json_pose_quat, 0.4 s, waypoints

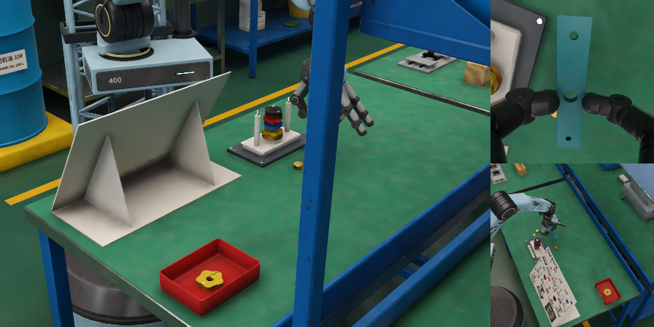R 543 409 950, 3 2 -100, 71 70 3, 22, tips 0 -25 158, 30 117 164, 0 20 161, -30 116 164. Base. Camera 1905 -309 1640, -83 31 -47, 34 94 2
{"arm": {"position": [0.543, 0.409, 0.950], "rotation": [0.009, 0.384, 0.923, 0.014], "gripper": 0.022, "thumb": [0.000, -0.025, 0.158], "index": [0.030, 0.117, 0.164], "middle": [0.000, 0.020, 0.161], "ring": [-0.030, 0.116, 0.164]}, "base": [0.000, 0.000, 0.000]}

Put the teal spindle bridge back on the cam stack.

{"arm": {"position": [0.501, 0.350, 1.010], "rotation": [0.008, 0.496, 0.868, 0.009], "gripper": 0.008, "thumb": [0.000, -0.015, 0.154], "index": [0.030, 0.115, 0.166], "middle": [0.000, 0.004, 0.153], "ring": [-0.030, 0.107, 0.169]}}
